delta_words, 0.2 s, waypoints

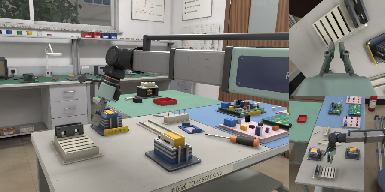R -163 240 783, -34 93 -10, -7 9 99, 14. Base. Camera 343, 0 19 98, 100 -2 0

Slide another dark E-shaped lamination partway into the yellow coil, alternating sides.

R left 54 up 1 away 36 tipaway 1 ccw 19 tipleft 7 B500500500
